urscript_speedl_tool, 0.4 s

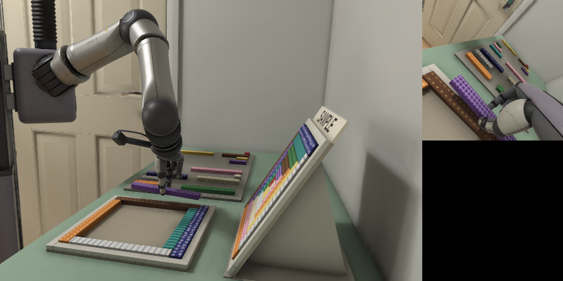R -96 252 716, -7 100 2, 20 0 98, 6, tips 13 26 105, 13 54 105, 5 37 55, -8 34 50. Base. Camera 302, 1 19 98, 100 -3 0

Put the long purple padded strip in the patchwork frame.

speedl(in_tool([0.028, -0.074, 0.015, 0.00, 0.02, 0.00]), a=5)
rq_move(255)
set_thumb([0.000, 0.000, 0.000])
set_index([0.000, 0.000, 0.000])
set_middle([0.000, 0.003, -0.003])
set_ring([0.000, 0.003, -0.004])
set_base([0.000, 0.000, 0.000])
